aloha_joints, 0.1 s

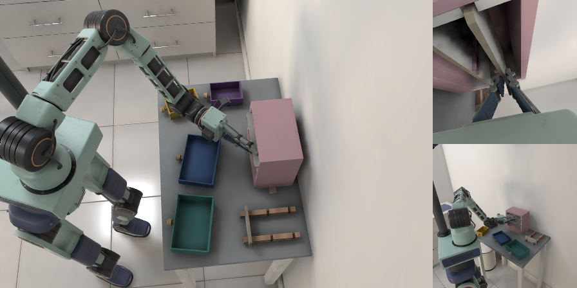R joints -82 80 -30 99 -81 61 84, 540 261 945, 94 -35 0, 0 -1 100, 5. Torso joints 439. Base. Camera 591 -283 2073, -13 42 -90, 96 28 -1
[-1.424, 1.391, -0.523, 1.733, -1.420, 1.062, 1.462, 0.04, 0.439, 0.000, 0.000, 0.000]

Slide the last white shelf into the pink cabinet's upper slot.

[-1.398, 1.400, -0.533, 1.692, -1.429, 1.051, 1.437, 0.00, 0.439, 0.000, 0.000, 0.000]
